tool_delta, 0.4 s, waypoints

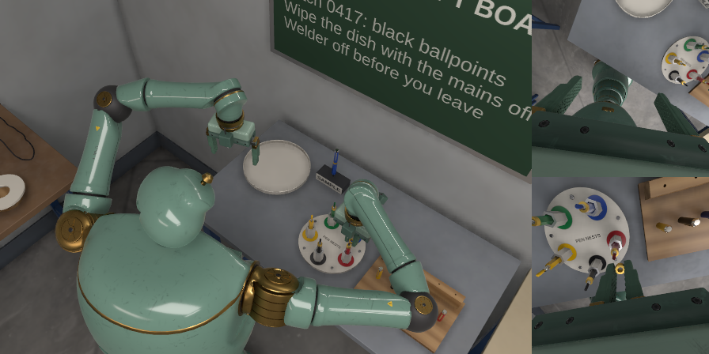R 209 1164 671, 0 100 0, 75 0 -66, 13. L -111 965 824, 0 100 0, 93 0 -36, 110. Base. Camera 2166, -2 79 61, 100 3 0

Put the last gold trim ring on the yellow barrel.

R507370497500499500487 L500500500500500500500 B500500500
